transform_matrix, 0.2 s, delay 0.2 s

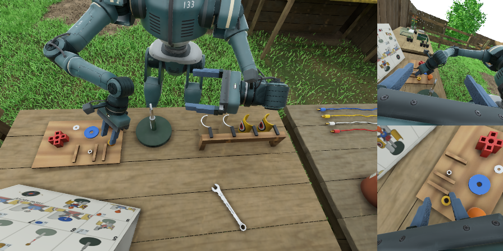R 543 -169 874, 41 -29 -87, -59 -81 0, 40. L 486 112 1116, -9 -99 -15, -99 7 9, 110. Base. Camera 833 96 1462, -55 3 -84, -9 99 10
right matrix: 0.699 -0.588 0.407 0.543 -0.510 -0.809 -0.293 -0.169 0.502 -0.003 -0.865 0.874; gripper: 0.040
left matrix: 0.080 -0.993 -0.087 0.486 -0.154 0.073 -0.985 0.112 0.985 0.092 -0.148 1.116; gripper: 0.110
base: 0.000 0.000 0.000

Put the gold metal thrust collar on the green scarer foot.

right matrix: 0.697 -0.605 0.386 0.545 -0.525 -0.797 -0.300 -0.165 0.489 0.006 -0.872 0.864
left matrix: 0.080 -0.993 -0.087 0.486 -0.154 0.074 -0.985 0.112 0.985 0.092 -0.147 1.116
